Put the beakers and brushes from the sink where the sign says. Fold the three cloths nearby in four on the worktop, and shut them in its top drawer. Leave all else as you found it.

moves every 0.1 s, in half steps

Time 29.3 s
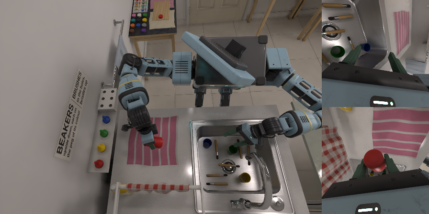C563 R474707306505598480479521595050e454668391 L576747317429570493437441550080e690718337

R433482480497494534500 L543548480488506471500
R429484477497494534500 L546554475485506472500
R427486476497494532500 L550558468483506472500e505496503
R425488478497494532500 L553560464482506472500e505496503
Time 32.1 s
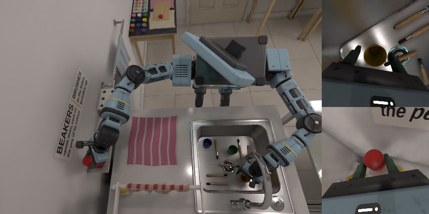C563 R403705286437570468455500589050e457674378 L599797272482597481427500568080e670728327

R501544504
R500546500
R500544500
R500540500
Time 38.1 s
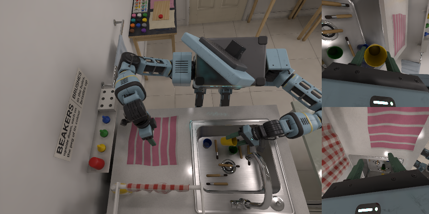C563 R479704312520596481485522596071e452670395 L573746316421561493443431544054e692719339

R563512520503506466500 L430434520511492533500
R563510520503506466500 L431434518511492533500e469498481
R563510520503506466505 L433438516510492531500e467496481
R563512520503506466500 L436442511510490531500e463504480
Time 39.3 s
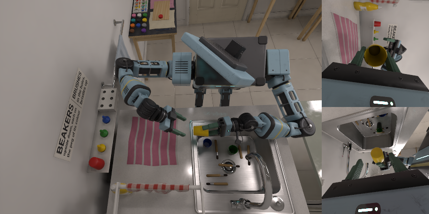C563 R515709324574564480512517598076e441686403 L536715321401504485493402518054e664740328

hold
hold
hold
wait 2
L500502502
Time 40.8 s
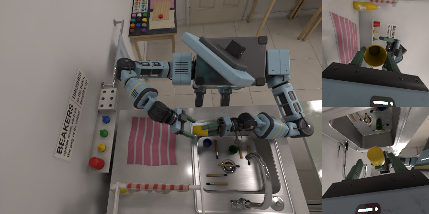C563 R528714322575564480512517598076e444682397 L536715322401504485493402518054e663741328

R532526493e505502475
R522518494e500508482
R511510498 L500500500
hold
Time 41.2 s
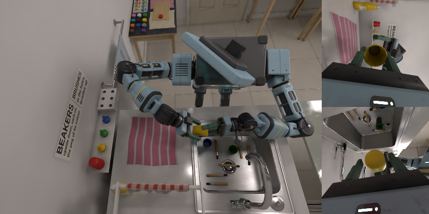C563 R533718321575563480512517598076e445682393 L536715322401504485493402518054e663741328

R500500500
hold
R498500500500500500497
hold
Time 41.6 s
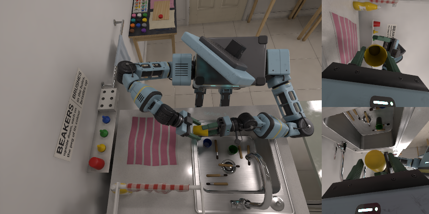C563 R533718321575563480512517598073e445682393 L536715322401504485493402518054e663741328

R500500500500500500497
hold
R500500500500500500497
hold
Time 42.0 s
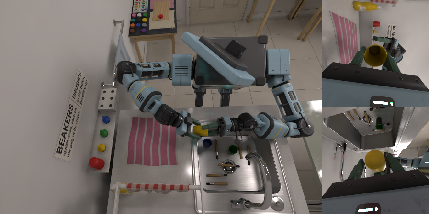C563 R533718321575563480512517598067e445682393 L536715322401504485493402518054e663741328

R500500500500500500497
hold
R500500500500500500497
hold
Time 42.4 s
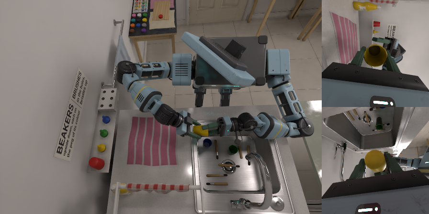C563 R533718321575563480512517598061e445682393 L536715322401504485493402518054e663741328

R500500500500500500497
hold
R500500500500500500497
hold
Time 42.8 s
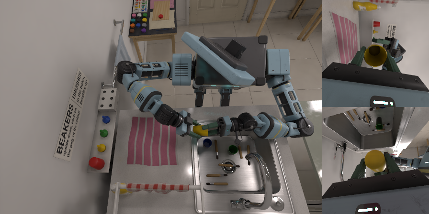C563 R533718321575563480512517598055e445682393 L536715322401504485493402518054e663741328

R500500500500500500497
hold
R500500500500500500497
hold
R500500500500500500497 L500500502500500500497
R500500500500500500497
R500500498500500500497
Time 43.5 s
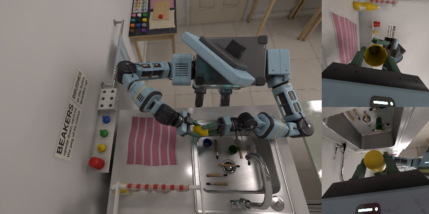C563 R533718321575563480512517598050e445682393 L536715322401504485493402518054e663741328

L500500500
R500500498500500500497
hold
hold
L500500502500500500526
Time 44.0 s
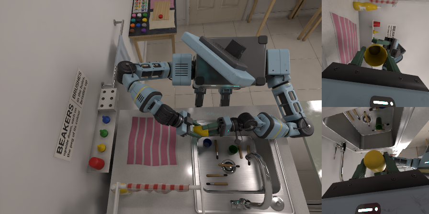C563 R533718321575563480511517598050e445682392 L536715322401504485493402518054e663741328

hold
hold
L500500498
hold
hold
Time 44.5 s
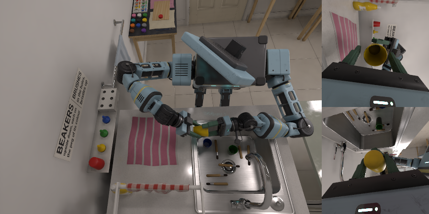C563 R533718320575563480512517598050e445682392 L536715322401504485493402518080e663741328

hold
hold
R481502502 L520500502
R460502506 L540500506
R440500506499500506500 L554504507497502497500
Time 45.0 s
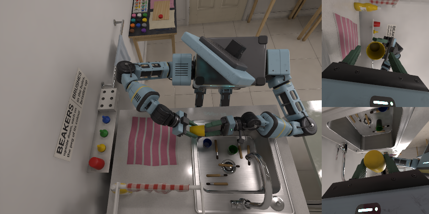C563 R529719321575563480512517598050e444684395 L540715322401504485493402518080e667741329

R430496504499498514500 L558510508494506491500e575450514
R429490497499496524500 L548524504489512483500
R432488494500496531500 L537536500484516478500
R432486492501496535500 L531540496483516476500
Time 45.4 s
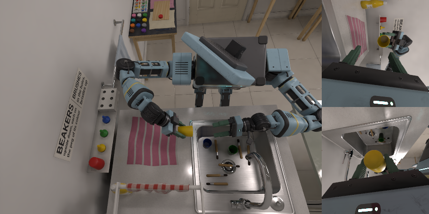C563 R514717321564574481507520598050e443684399 L551720323401514491484405527080e681726332

R432484492500496537500 L530540494483514474500
R432482492498496536500 L530540494483514474500
R432482492499496535500 L529542496483516474500e513486507
R430482491499494535500 L529542498483518474500e507498506
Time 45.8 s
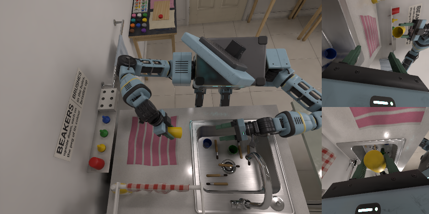C563 R499714319544588482499521598050e446678399 L557728322405531498471413540080e686716334

R430482491498494536500e515472495 L529542496483518474500e505504503
R433480490498496536500e517474495 L531540496483516474500e503504503
R430484491501496535500e518480494 L531546496483516474500e504504501
R430478491499496535500e517476497 L531538496483516474500
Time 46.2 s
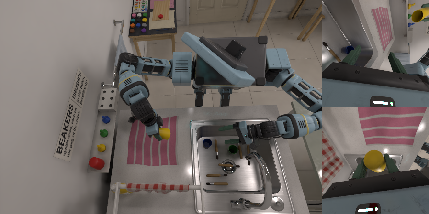C563 R482709317518597482488520597050e449673398 L565738321414551505460428557080e687716335

R430478491498496536500e515478497 L532540494483516474500
R430478491498496536500 L532540493483516474500
R430480491499496535500 L532542493483516474500
R428484493499496535500 L532542494483516474500
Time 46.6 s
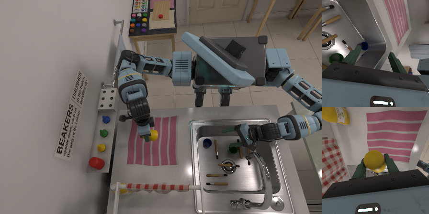C563 R467705315494598481480517597050e452669398 L572747320427568507455444570080e687715335

R425484496499494535500 L530540494483514474500
R423488498499494535500 L530544492483514474500
R419488497499496535500 L528550492483516474500
R419490497499496535500 L526556493483516476500
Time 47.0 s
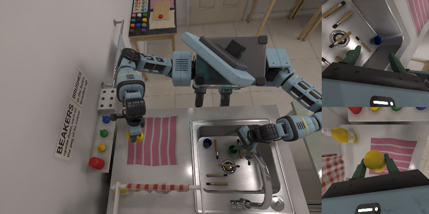C563 R452703314473594480474513596050e452668399 L578756318440580505454460580080e686714334

R419490497499496535500 L526560493483516476500e487494493
R421490498499496535500 L526560495483514474500
R421488498499496535500 L524558493483514474500
R419488497498496536500 L526558493483516474500
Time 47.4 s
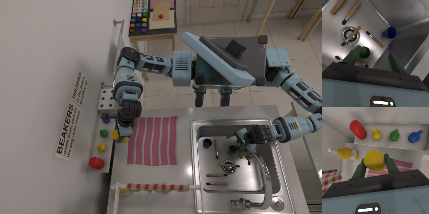C563 R433700314448582478468505595050e451668401 L584770317458591500459482589080e682713333

R419488495499496535500 L526558491483516474500
R424492494498496528500 L524558493483514476500
R427494489500496520500 L520558494486512481500e480502490
R428500483499498512500 L513556497491508486500
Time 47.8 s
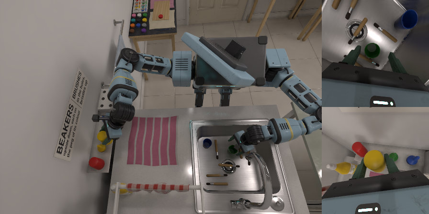C563 R416699312434571476465499594050e450670402 L589783315473596493467498594080e678714330

R433504480 L507554497495504493500
R441504479 L502554498
R451508481 L502554500
R470514487 L502542500
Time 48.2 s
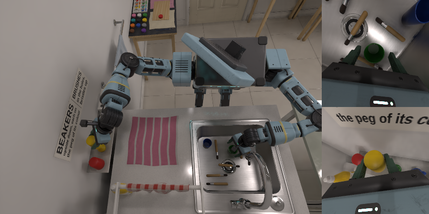C563 R405700308434571476465499594050e450673397 L589793315475597492468499595080e676720329

R489526496 L500530500
R498540500 L500516502
R500550500
R500552500
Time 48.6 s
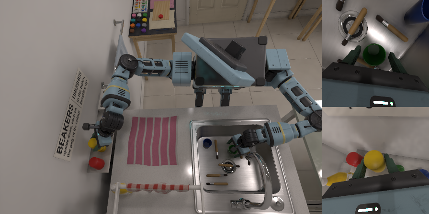C563 R403710307433570476465499594050e448676397 L589798315475597492468500595080e676722329

R500548500
R500540500
R500532500
R500524500
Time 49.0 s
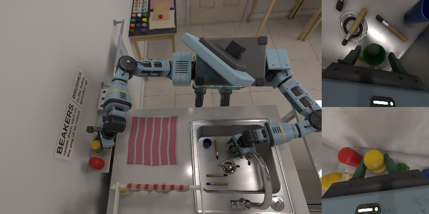C563 R403717307433570475465499594050e446679398 L589798315475597492468500595080e676722329

R500516500
R500508502
R500506502500500500497
hold
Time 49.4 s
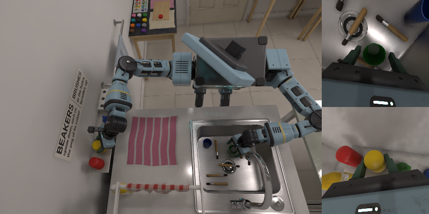C563 R403718307433570475465500594050e445680398 L589797315475596492468500595080e676722329

hold
hold
hold
R500504500502500498514 L500500500500500500497
hold
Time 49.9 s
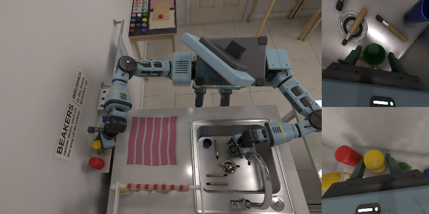C563 R403719307433570475465500594059e445680398 L589798315475596492468500595077e676722329

L500500500500500500497
hold
L500500500500500500497
hold
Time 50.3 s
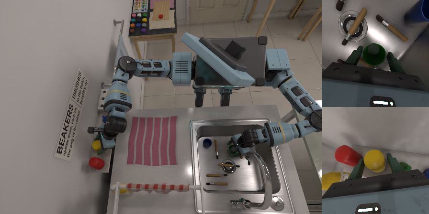C563 R403719307434571476465499594064e445680398 L589798315475596492468500595071e676722329

L500500500500500500497
hold
L500500500500500500497
hold
